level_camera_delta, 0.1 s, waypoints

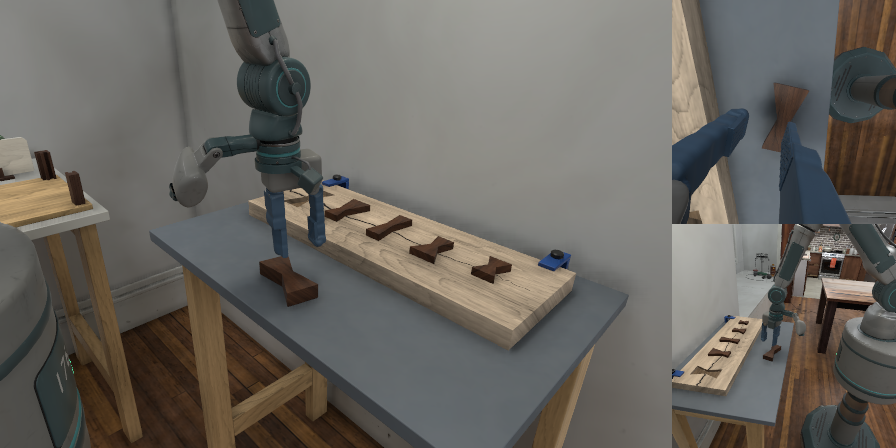R -75 329 636, 3 100 3, -90 4 -44, 44. Base. Camera 405, 1 41 91, 100 -2 0

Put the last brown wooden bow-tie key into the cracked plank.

R491511493497494502500 B500500500
